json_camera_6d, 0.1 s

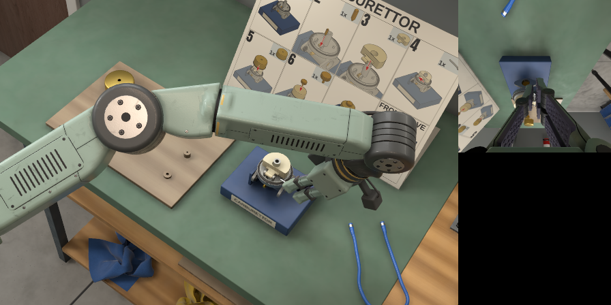R 120 61 1103, -42 30 85, -59 63 -51, 4. Base. Camera 1014, 6 -60 -80
{"arm": {"position": [0.120, 0.061, 1.103], "rotation": [0.690, 0.719, 0.087, -0.587, 0.626, -0.513], "gripper": 0.004}, "base": [0.000, 0.000, 0.000]}

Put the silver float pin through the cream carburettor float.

{"arm": {"position": [0.116, 0.062, 1.109], "rotation": [0.691, 0.718, 0.086, -0.587, 0.627, -0.513], "gripper": 0.000}, "base": [0.000, 0.000, 0.000]}
